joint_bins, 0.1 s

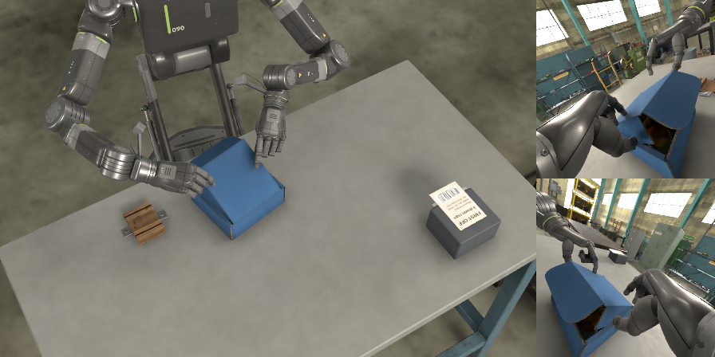R joints 63 35 -40 76 103 -65 -32, 581 -123 141, 0 51 -86, 51 74 44, 28, tips 16 17 125, 15 76 126, 7 43 74, -10 40 66, -22 40 59. L joints 43 29 -39 117 28 -63 41, 524 44 106, 33 -39 -86, -86 26 -45, 27, tips 14 -19 124, 15 -79 125, 7 -43 71, -10 -41 64, -22 -39 58. Torso joints 288. Base. Camera 1638 -290 1634, -55 18 -81, 33 94 -1

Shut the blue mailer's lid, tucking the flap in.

131 137 121 145 120 137 156 74 128 128 128 128 128 128 128 128 128 128 128 128 128 128 128 128 128 128 128 128 128 128 76 128 128 128 128 128 128 127 128 129 128 128 129 128 128 128 128 128 128 128
